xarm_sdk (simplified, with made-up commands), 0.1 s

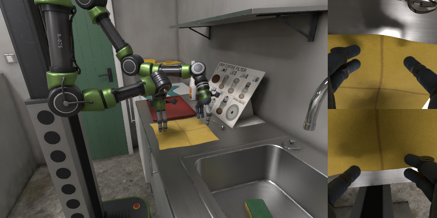R 345 -71 53, 0 0 -100, 6 -100 0, 62, tips 0 -40 145, 12 39 146, -12 39 146. L 564 -56 52, 0 0 -100, 7 -100 0, 62, tips 0 40 146, 12 -39 147, -12 -39 147. Base. Camera 261 -885 453, 12 92 -36, 99 -15 -6
right.set_servo_cartesian([344.9, -71.5, 53.1, -179.9, 0.0, 3.7])
right.set_gripper_position(417)
right.move_thumb(0.0, -40.4, 145.0)
right.move_index(11.5, 38.6, 146.4)
right.move_middle(-11.5, 38.6, 146.4)
left.set_servo_cartesian([564.1, -55.8, 52.0, -179.8, 0.2, 4.1])
left.set_gripper_position(416)
left.move_thumb(0.0, 39.8, 145.6)
left.move_index(11.5, -38.9, 146.5)
left.move_middle(-11.5, -39.1, 146.8)
base.move(0.0, 0.0, 0.0)

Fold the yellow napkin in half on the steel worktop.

right.set_servo_cartesian([344.7, -69.2, 46.4, -180.0, 0.0, 3.7])
right.set_gripper_position(415)
right.move_thumb(0.0, -39.0, 145.0)
right.move_index(11.5, 37.8, 146.4)
right.move_middle(-11.5, 37.8, 146.4)
left.set_servo_cartesian([563.7, -53.9, 45.6, -180.0, 0.0, 3.9])
left.set_gripper_position(412)
left.move_thumb(0.0, 38.4, 145.6)
left.move_index(11.5, -38.0, 146.5)
left.move_middle(-11.5, -37.7, 146.8)
